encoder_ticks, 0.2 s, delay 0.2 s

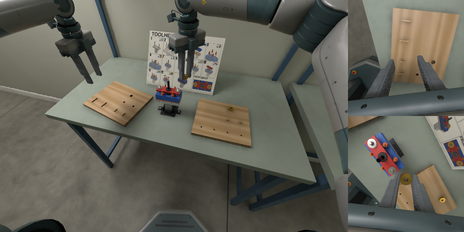R joints 107 14 -98 79 -74 90 -151, 660 -27 1060, 0 -1 -100, 57 -82 0, 26. L joints 107 50 -100 86 101 -94 112, 656 373 1046, 0 0 -100, 97 -24 0, 52. Torso joints 679. Base. Head 2 49. Camera 135 4 1401, 65 2 -76, 3 -100 0
3263,2210,937,2944,1211,3076,330,26,3268,2612,912,3030,3196,980,3325,52,679,0,0,2048,2069,2606

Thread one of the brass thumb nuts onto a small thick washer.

3251,2061,940,2819,1219,3066,295,0,3270,2611,913,3030,3197,977,3326,52,677,0,0,2048,2069,2606
